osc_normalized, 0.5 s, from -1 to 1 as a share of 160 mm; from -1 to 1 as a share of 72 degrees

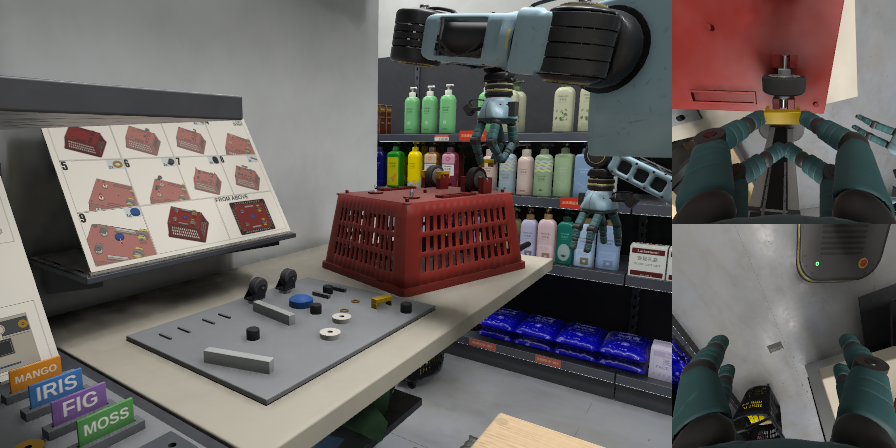R 334 -302 46, 0 0 -100, 0 100 0, 112, tips 19 -66 131, 19 66 131, -19 66 131, -19 -66 131. L 410 -5 260, 0 3 -100, 8 -100 -3, 30, tips 19 21 130, 19 -25 131, -19 -5 125, -19 5 125. Base. Camera -363 887 303, 84 -51 -17, -52 -85 0

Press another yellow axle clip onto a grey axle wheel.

[0.000, 0.000, 0.000, 0.000, 0.000, 0.000, -1.00, 0.000, 0.000, 0.000, 0.000, 0.000, 0.000, 0.000, 0.000, 0.000, 0.000, 0.000, 0.000, 0.003, 0.004, -0.151, -0.008, 0.004, -0.009, 0.73, 0.000, 0.000, 0.000, 0.006, -0.003, 0.000, 0.000, 0.000, 0.000, 0.000, 0.000, 0.000, 0.000, 0.000, 0.000]
